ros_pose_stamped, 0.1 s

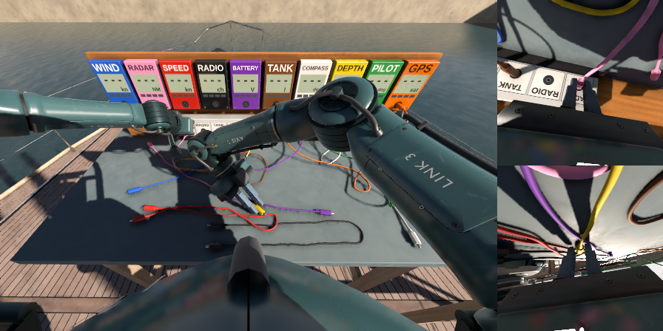R 368 -19 17, -37 -61 -70, 85 -52 0, 19. L 647 228 59, 70 0 -72, 1 100 0, 13. Base. Head 0 46. Camera 107 0 441, 70 0 -72, 0 -100 0
right_pose: {position: {x: 0.3683, y: -0.0194, z: 0.0175}, orientation: {x: 0.804, y: 0.450, z: -0.339, w: 0.191}}
right_gripper: {position: 0.0186}
left_pose: {position: {x: 0.6473, y: 0.2281, z: 0.0586}, orientation: {x: 0.004, y: 0.927, z: 0.001, w: 0.375}}
left_gripper: {position: 0.0128}
base: {forward: 0.0000, left: 0.0000, turn_left: 0.000}
head: {pan: 0.000, tilt: 0.801}

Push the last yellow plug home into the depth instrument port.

right_pose: {position: {x: 0.3703, y: -0.0195, z: 0.0146}, orientation: {x: 0.804, y: 0.453, z: -0.339, w: 0.182}}
right_gripper: {position: 0.0000}
left_pose: {position: {x: 0.6491, y: 0.2281, z: 0.0594}, orientation: {x: 0.004, y: 0.924, z: 0.001, w: 0.383}}
left_gripper: {position: 0.0308}
base: {forward: 0.0002, left: 0.0000, turn_left: -0.001}
